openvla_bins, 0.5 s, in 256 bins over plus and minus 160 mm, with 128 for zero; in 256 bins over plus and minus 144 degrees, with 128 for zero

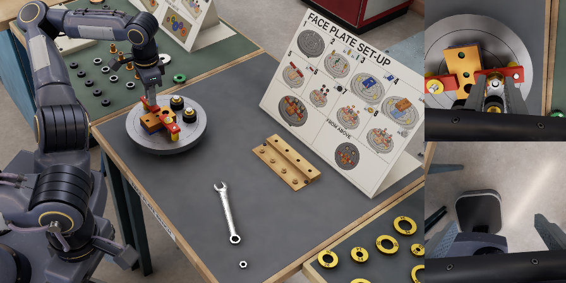R -190 231 814, 1 71 70, -35 66 -66, 110. L -174 -124 1443, 1 71 70, -39 -65 66, 26. Base. Camera 1046, -1 -71 -70

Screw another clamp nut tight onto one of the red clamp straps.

128 128 128 128 128 128 255 128 128 128 128 102 102 59 128 128 128
